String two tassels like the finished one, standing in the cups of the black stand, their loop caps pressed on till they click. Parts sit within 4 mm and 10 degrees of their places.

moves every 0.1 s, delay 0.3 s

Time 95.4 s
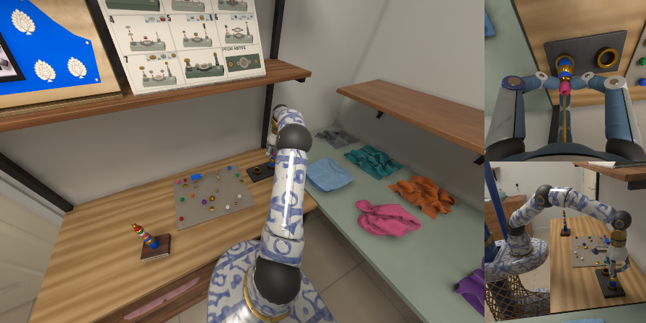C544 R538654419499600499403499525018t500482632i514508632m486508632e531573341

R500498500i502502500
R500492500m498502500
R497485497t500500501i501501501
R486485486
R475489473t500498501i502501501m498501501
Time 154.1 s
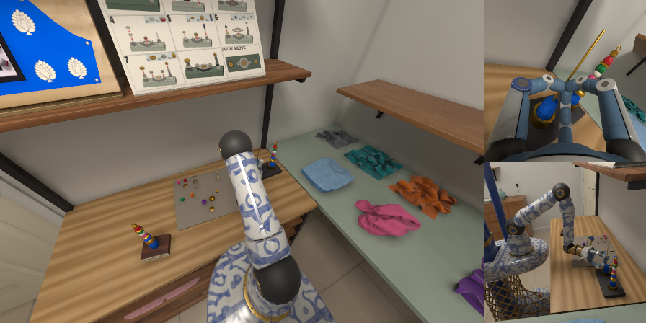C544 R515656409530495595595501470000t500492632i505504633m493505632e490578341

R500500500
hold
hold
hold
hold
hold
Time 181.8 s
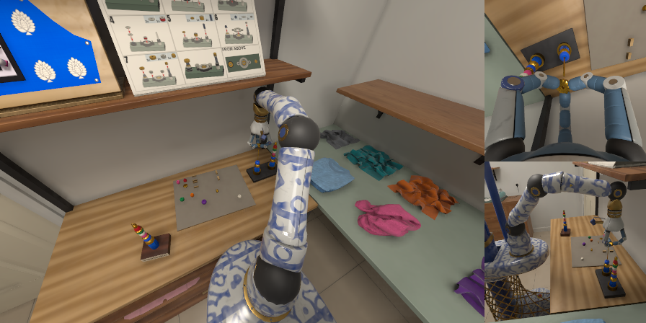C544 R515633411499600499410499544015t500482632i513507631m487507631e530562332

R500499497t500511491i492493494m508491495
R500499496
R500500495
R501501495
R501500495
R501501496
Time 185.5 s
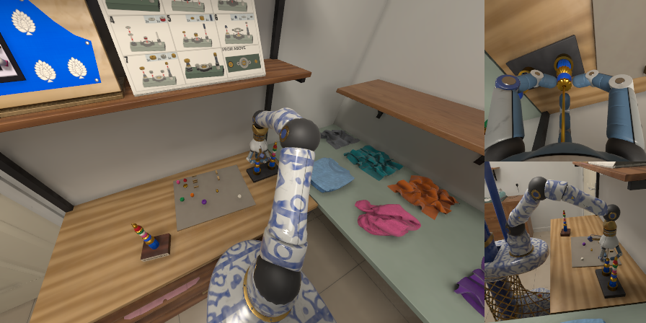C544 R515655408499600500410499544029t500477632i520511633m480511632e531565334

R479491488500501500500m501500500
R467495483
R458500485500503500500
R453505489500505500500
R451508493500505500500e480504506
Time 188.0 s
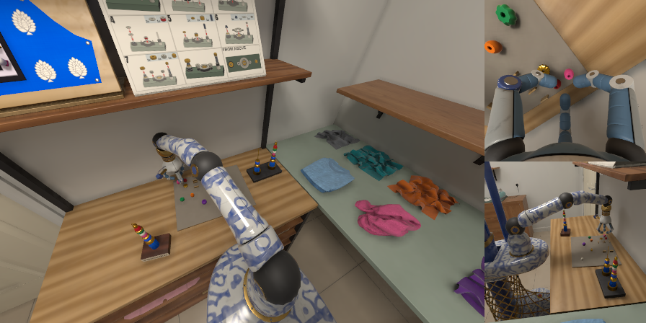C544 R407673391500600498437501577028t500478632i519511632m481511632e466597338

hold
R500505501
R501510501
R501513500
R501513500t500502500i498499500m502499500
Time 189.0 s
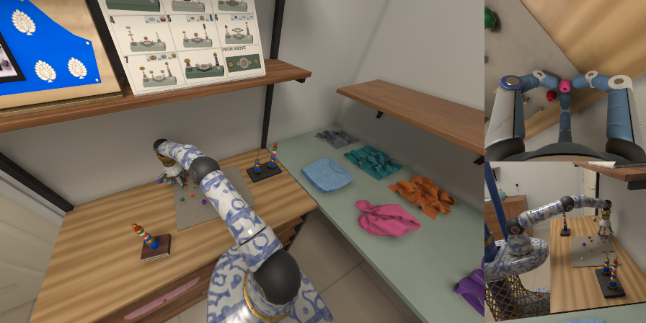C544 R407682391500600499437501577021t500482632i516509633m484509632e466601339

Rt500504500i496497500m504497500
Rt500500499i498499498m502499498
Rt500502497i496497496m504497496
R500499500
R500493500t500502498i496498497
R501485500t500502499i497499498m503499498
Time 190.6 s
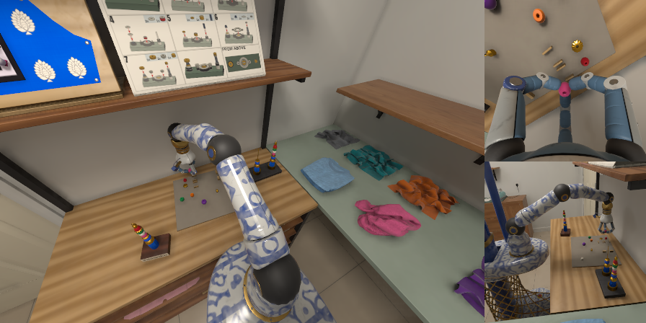C544 R434659396499600500428499570015t500484632i513507632m487508632e488575339

R546479508499495499500
R546478508500495499500
R546479509500495500500
R546479509500495500500
R547479509500495499500
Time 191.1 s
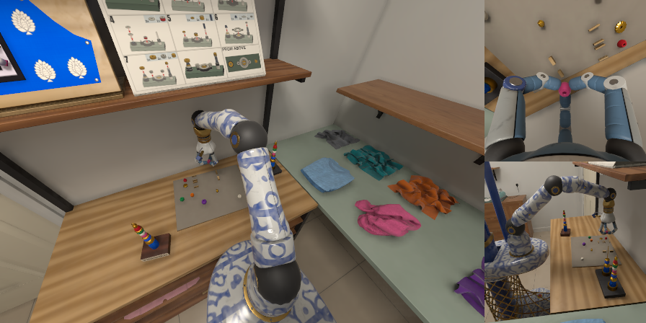C544 R457648400499600499422500563015t500484632i513507632m487508632e504565335

R547479508499495499500
R546481508499495500500
R545484509500495500500
R545489508500495499500e521499499
R544493508500495499500i497498498m503497498
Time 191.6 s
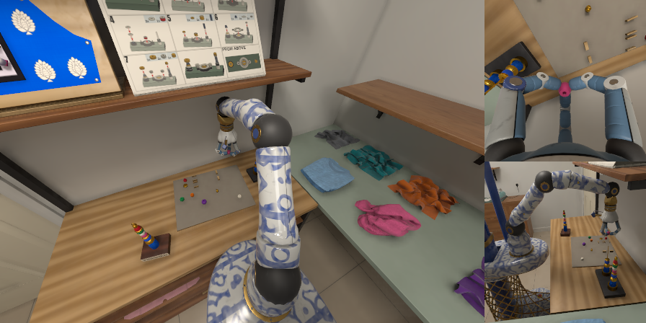C544 R485636405499600499416499554014t500484632i513507632m487508632e516560331

R543497508500496500500
R540499507500496500500
R531500506500497499500
R521500504500498499500
R510501502
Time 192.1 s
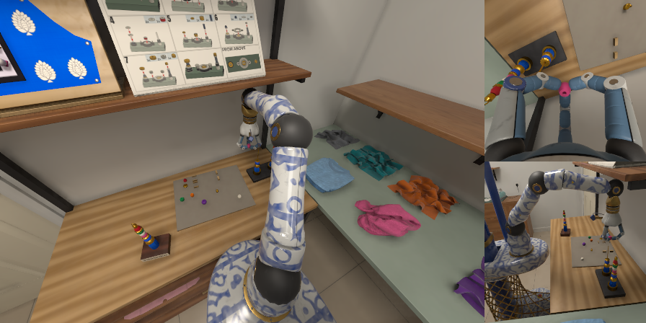C544 R507632409499600499412499547014t500484632i513507632m487507632e527561331

hold
R500500500
hold
hold
R500500498
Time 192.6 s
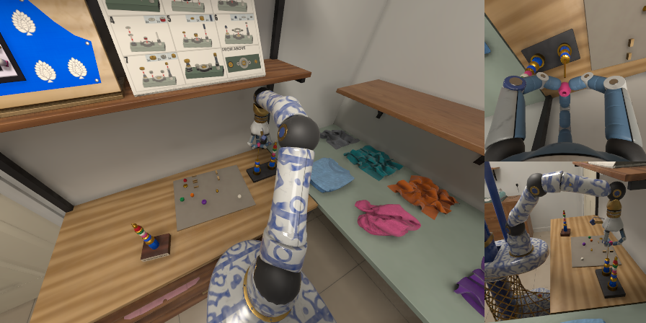C544 R515633411499600499410500544014t500484632i513507632m487507632e529562331

R500500497
R500501496
R499501496
R499501496
R500501496
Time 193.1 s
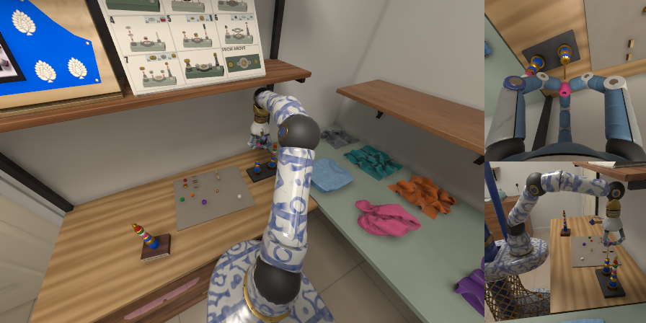C544 R515633410499600499410500544014t500484632i513507632m487507632e529561330

R500502498
R500503499
R500504500
R501504500
R500504500
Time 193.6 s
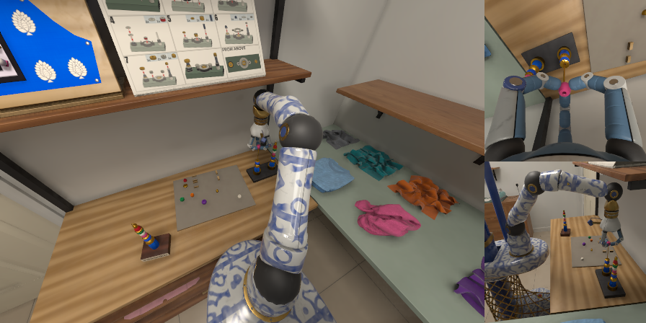C544 R515634408500600500410500544014t500484632i513507632m487507632e529560329

R500504500
R500503500
hold
hold
hold
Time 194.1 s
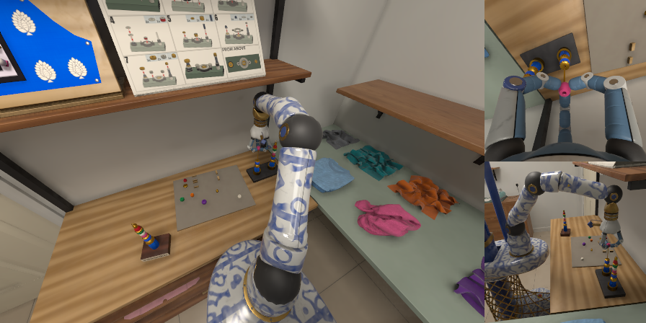C544 R515636408499600499410500544014t500484632i513507632m487507632e529560330

R500505500
R500512500
R500519500
R500524499
R500526499i498498499m503499499
R500525500
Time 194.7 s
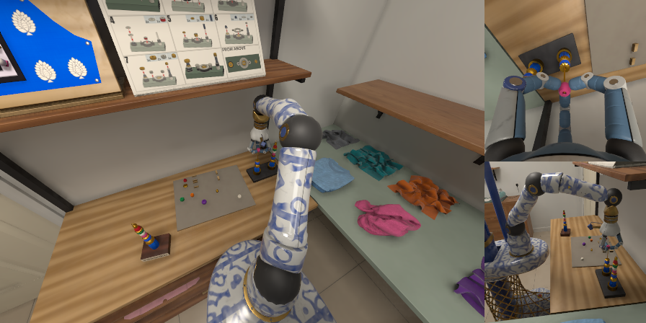C544 R515643408500600499410500545014t500484632i513507632m487507632e530561331

R500520500t500501500i499499500m501500500
R500515499t500499500i500501500m499500500
R500508499t500498500i501501500
R500502500i502501499m498501499
Rt500497499i502501499m498501499
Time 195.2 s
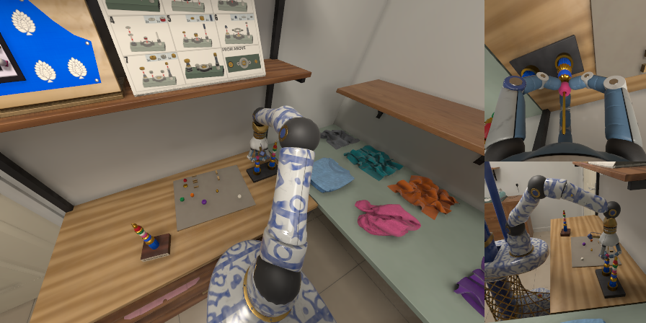C544 R515654408499600499410500544016t500484632i514507632m486508632e530564333

Rt500497500i503501500m497501500
Ri502502500m498501500
R500498500i502502501m498502501
R500492500t500499501
R497486498i501501501
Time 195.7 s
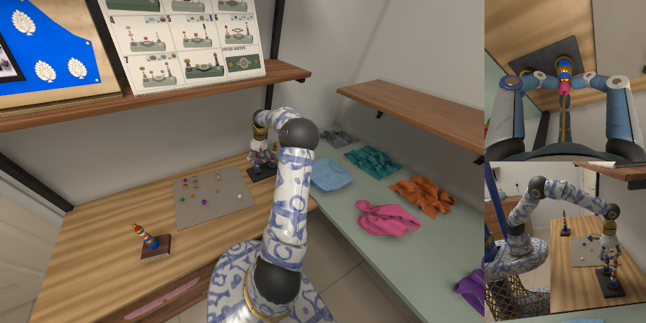C544 R515654408499600499410500544023t500480632i517509632m483509632e530564333

R486485490
R475489480t500498500i502501500m498501500
R472502471e493484483
R475515465i502501500e495486484
R480524463
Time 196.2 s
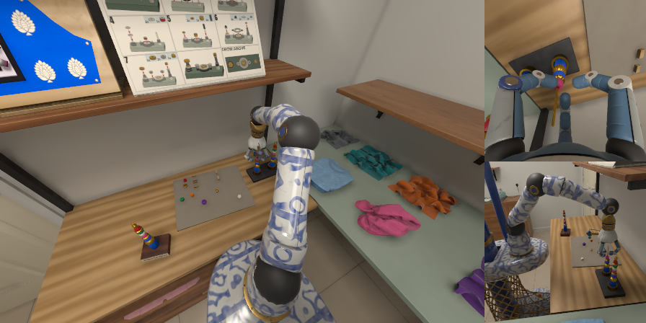C544 R509648404500600500410500544026t500479633i518511633m482510632e528559329

R482528463
R484529463
R484529463
R485527465
R486524468
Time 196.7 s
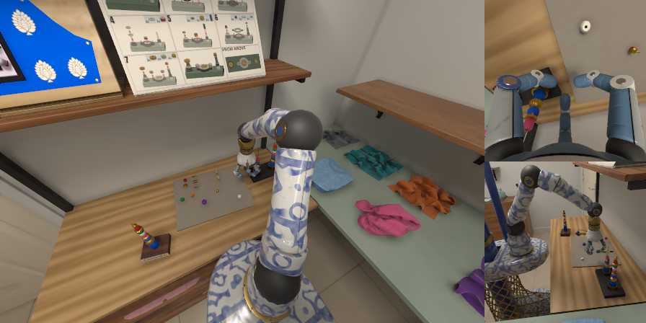C544 R497662384500600500410500544029t500477633i520511633m481511632e524553322

R490517476
R493511484
R497506492
hold
hold
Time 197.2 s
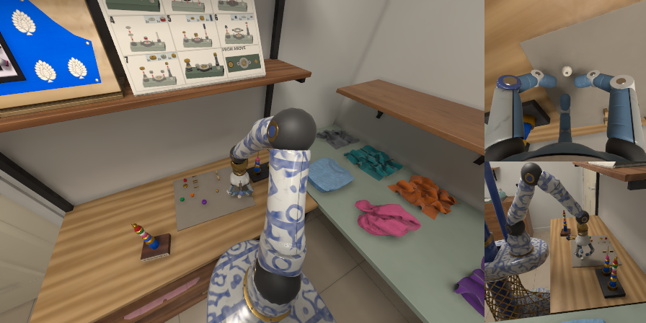C544 R491673369500600500410500544029t500477633i520511633m481511632e520552320

R500499501
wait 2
R500505500
R500510500
R500513500
R500514500t500504500i498499500m502499500
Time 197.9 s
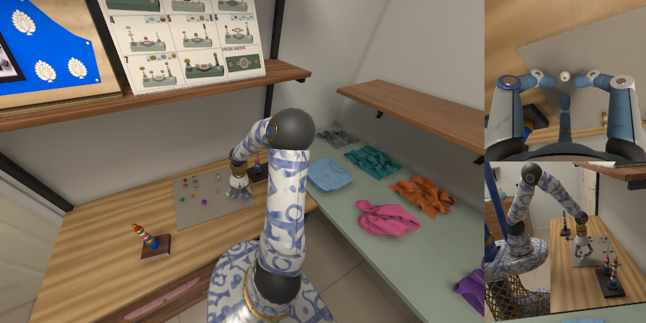C544 R491674368500600500410500544029t500477633i520511633m481511632e520552321

R500513500t500506500i496497500m504498500
R500511500
R500507500t500504500i496497500m504498500
Rt500503500i496498500m504498500
Rt500503500i495498500m504498500
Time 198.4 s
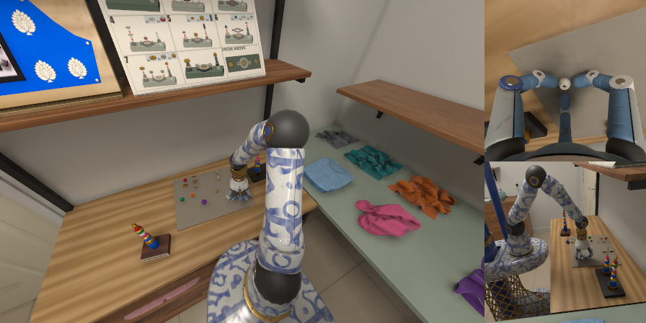C544 R491681368500600499410500544023t500481633i518510633m483510632e519555326

Rt500501500i498499500m500500501
Rt500501499i497499498m502499498
Rt500502497i496498496m504497496
R500499500t500501498i497498497m503498497
R500494500i498499498
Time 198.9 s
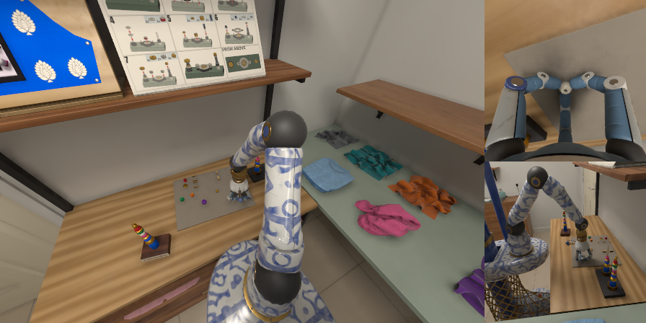C544 R491682368500600500410500544016t500484633i514508633m486508633e518556326

R501486500i498499499m502499499
R502476503
R504468506
R507462513m503499499
R511460520t500502499i497498498
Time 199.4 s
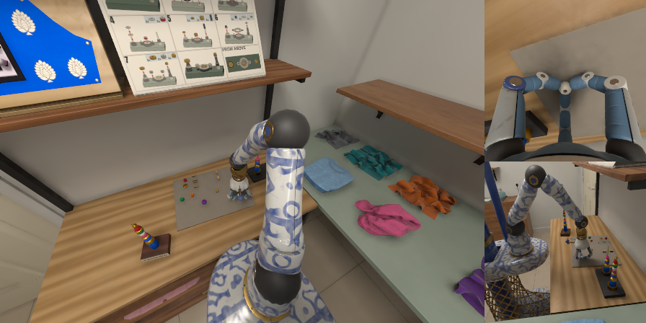C544 R491674369500600500410500544016t500484632i514508632m486508632e519553322

R513460524m504498498
R514461526
R515461526i496498498
R515461527
R515463528e508504505
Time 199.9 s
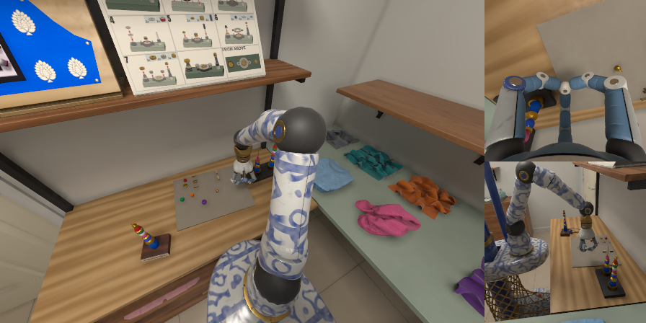C544 R497654379500600500410500544015t500484632i514507632m486508632e523549315

R516466529
R518473532
R519482535
R520491536
R519497534
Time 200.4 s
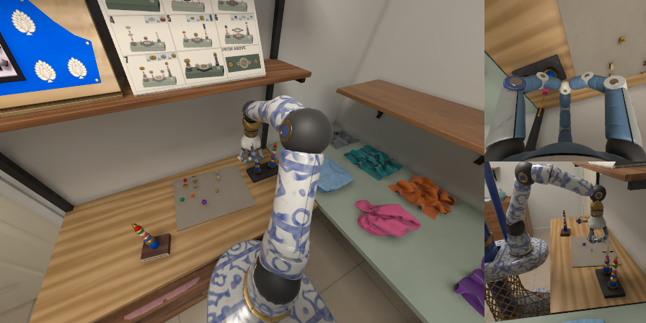C544 R507634397499600499410500544015t500484632i514507632m486508632e527551319

R515500526
R510501517
R505500509
hold
R500500500
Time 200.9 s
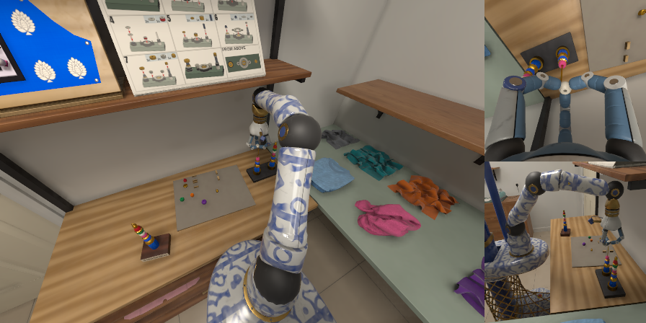C544 R515632410499600499410500544015t500484632i514507632m486508632e529561331

hold
hold
R500500499
R500501497
R501501496
R501501496
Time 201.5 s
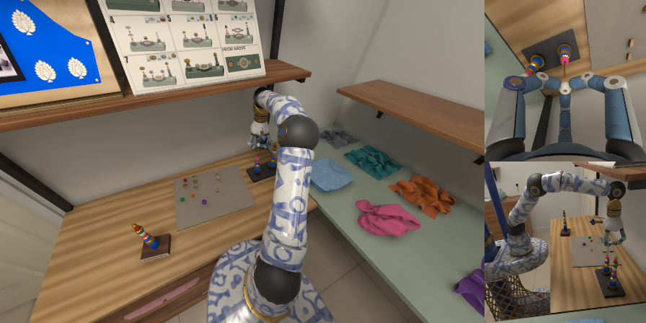C544 R515632411499600499410500544015t500484632i514507632m486508632e529561331

R500501496
R500501496
R501502497
R501503499
R500504500
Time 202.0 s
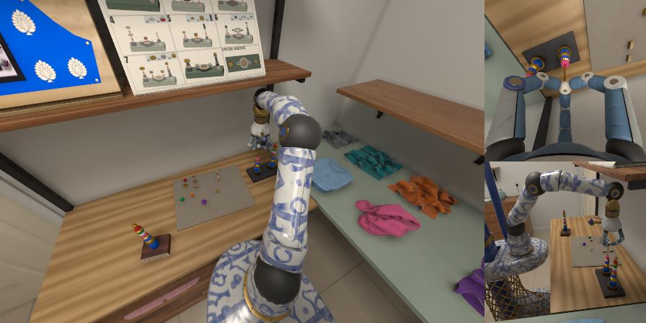C544 R515633409500600499410500544015t500484632i514507632m486508632e529560329

R500504500
R500504500
R500505500
hold
hold
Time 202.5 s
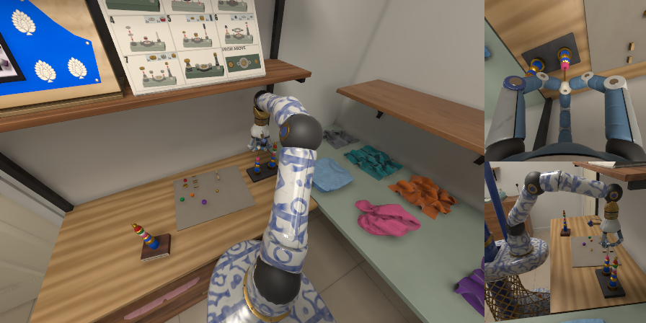C544 R515635408499600499410500544015t500484632i514507632m486508632e530560329

hold
hold
R500506500
R500514500
R500521500
R500525499i498498498m502498498
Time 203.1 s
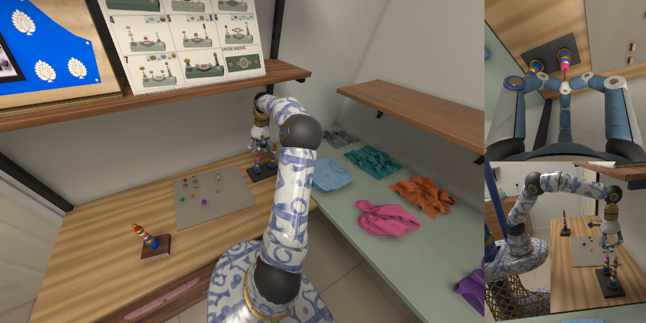C544 R515636408499600500410500544015t500484632i514507632m486508632e530560330

R500523499t500501500i499499500m501499500
R500517500t500499500i501500500m500501500
R500508500t500498500i501501500m499501500
Rt500498500i502501500m498501500
R500500499t500497500i502502500m497501500
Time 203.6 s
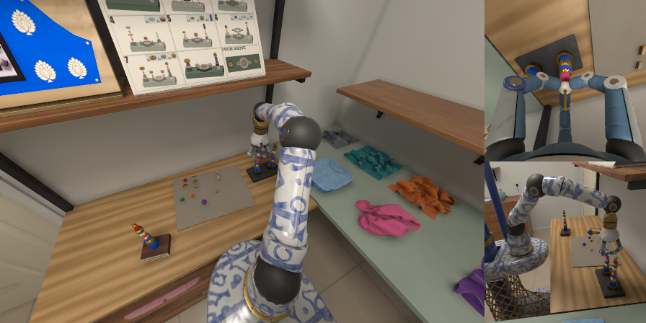C544 R515648408500600499410500544016t500484632i514507632m486507632e530563332

Ri503502500m497502500
Rt500498500
R500498500t500498500i502502500
R499492500m499501500
R496486498
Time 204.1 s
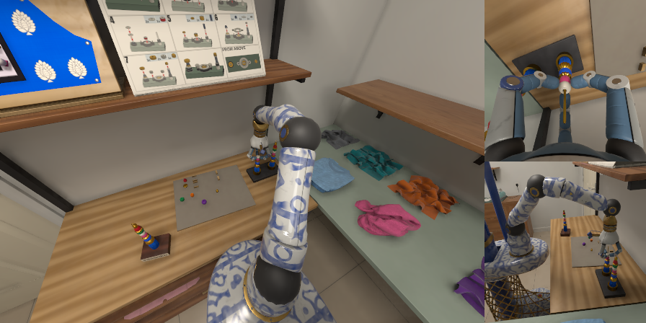C544 R515650408499600499410500544023t500480632i517509632m483509632e530563332

R485486490
R471490482t500497500i502501500m497502500
R462498478i503502500
R458506478e488492492
R456511479
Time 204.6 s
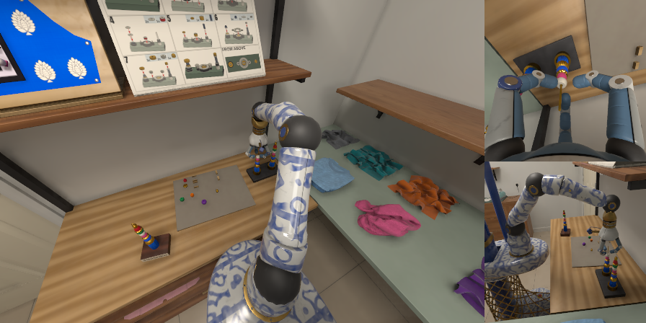C544 R508644404500600500410500544027t500478632i519511632m481511632e527558328

R456512481
R456513481
R457514481
R457514481
R456514481
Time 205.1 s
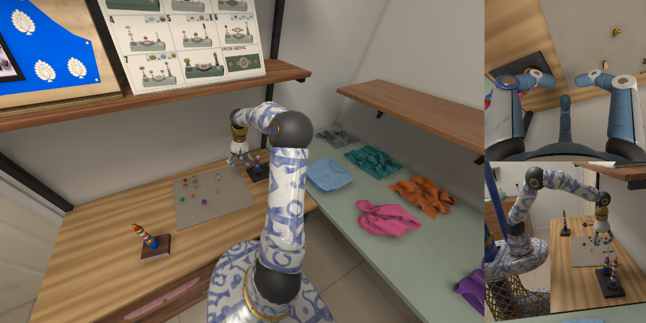C544 R484650393500600500410500544033t500476632i522512633m479512632e519555326

R456513480
R457513481
R457513481
R456514481
R456514481
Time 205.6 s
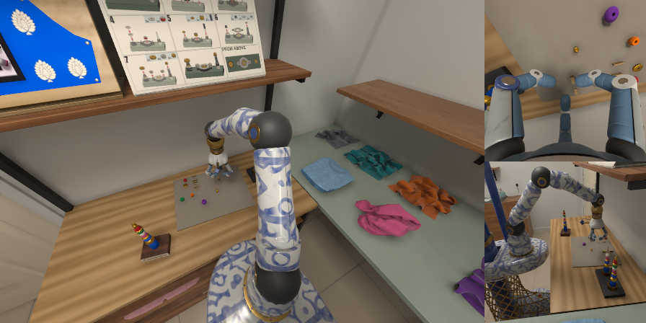C544 R460657382500600499410501544033t500476632i522512633m479512632e507557327

R457513481
R457513481e477512505
R457514481
R460516483
R464517484
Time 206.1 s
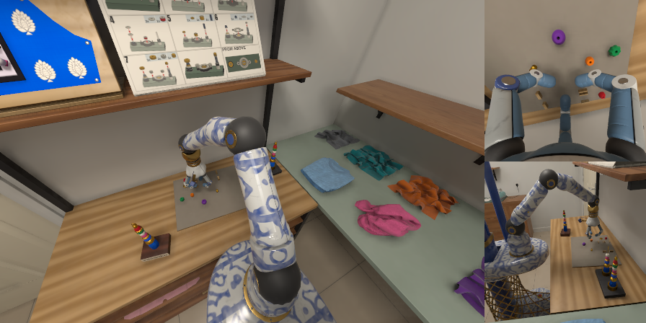C544 R438664372501600499410501544033t500476632i522512633m479512632e493563330

R474514488
R484510493
R493505497
R498501499
hold
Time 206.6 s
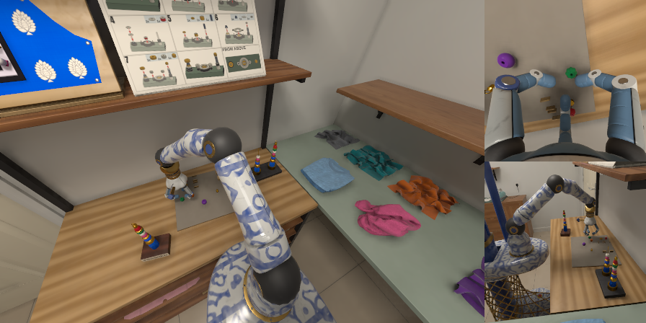C544 R419673364500600499411501545033t500476632i522512633m479512632e481570331

hold
hold
R500504500
R500509500
R501513500
R501515500t500504500i498499500m502499500
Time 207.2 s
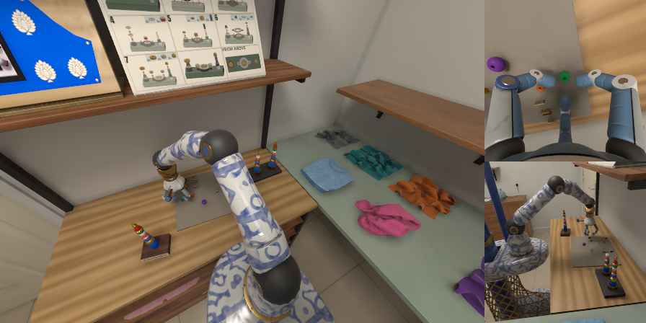C544 R418674364500600499410500545033t500476632i522512633m479512632e481570331

R501514500t500506500i496498500m504498500
R500511500
R500506500t500504500i496498500m504498500
Ri496497500m504497500
Rt500502500i496497500
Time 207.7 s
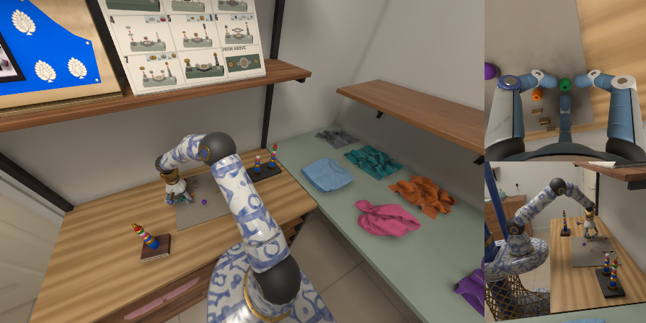C544 R419681364500600499411500545025t500481632i519511633m482511632e479574333

Rt500503500i496497500m504497500
Rt500499500i499500499m501500499
Rt500501498i496498497m503498497
R500499500t500502498m504498497
R500494500t500503498i495498497
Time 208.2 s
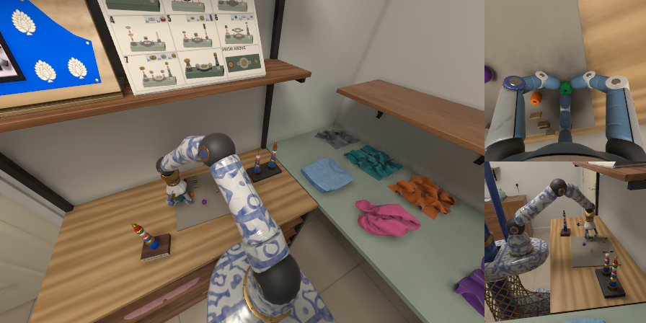C544 R419682364500600499411500545019t500483633i516509633m485509633e479574333

R501486501m504498498
R506476503
R512469506
R524470511
R535474517i496497498
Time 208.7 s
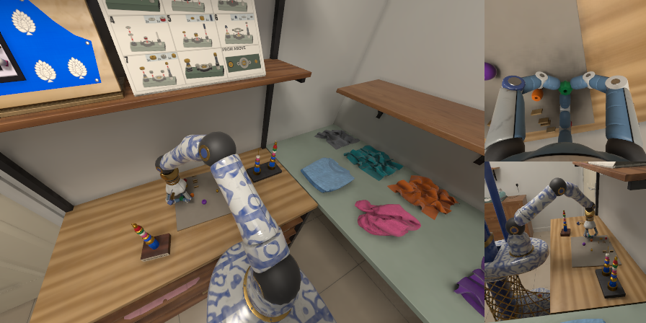C544 R419678364500600499410500545018t500483632i515508632m485508632e481571331

R540477520
R541478521
R542478520
R542478520e528490497
R541479520
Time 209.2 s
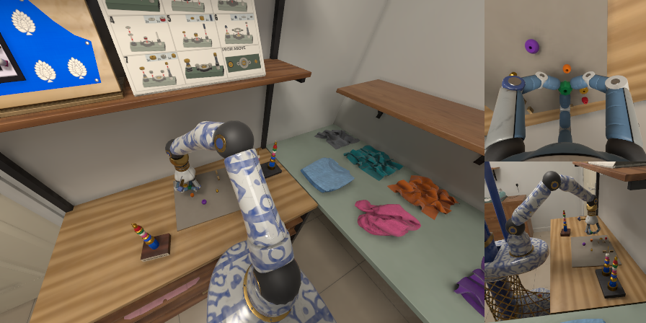C544 R436663372499600500410500544018t500483632i515508632m485508632e495561329

R541479521
R541479520
R541479520
R541479521
R541479521
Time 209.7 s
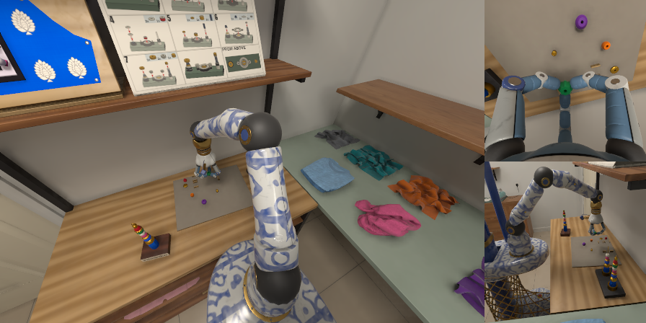C544 R461649385499600500410500544018t500483632i515508632m485508632e509556326

R541478521
R541479520
R541482520
R541485520
R540489520
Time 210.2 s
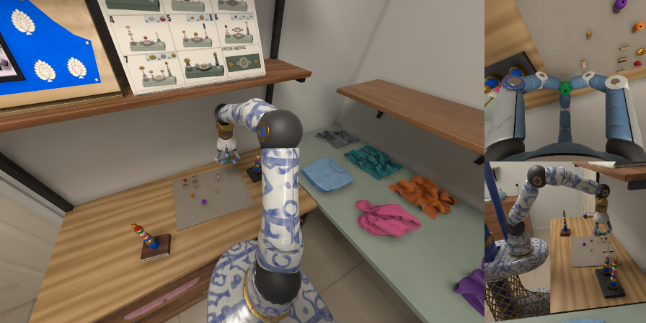C544 R484637396499600499410500544018t500483632i515508632m485508632e518555325

R539493519
R538497519
R536500518
R527501513e513509508
R518500509
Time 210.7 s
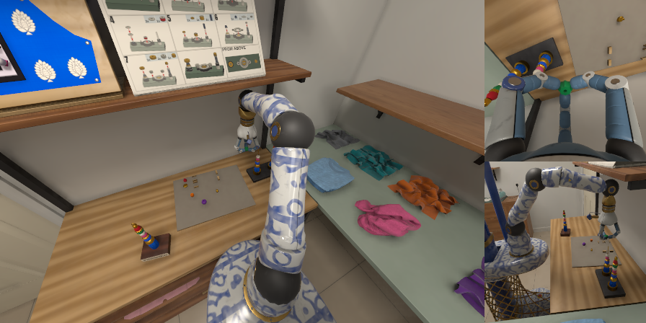C544 R504632406499600499410500544018t500483632i515508632m485508632e525558329

R510500505
hold
hold
hold
hold
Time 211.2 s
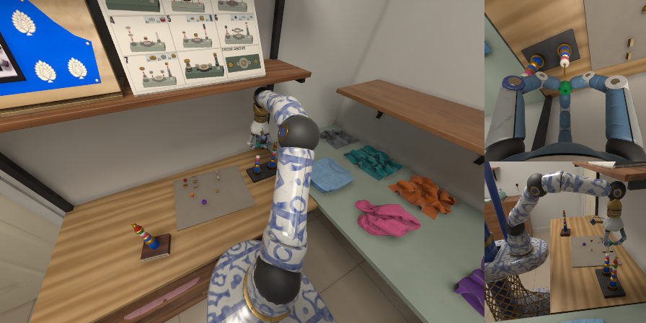C544 R515633411499600499410500544018t500483632i515508632m485508632e529562332

hold
R500500498
R500500496
R500500496
R500501496
R501501496
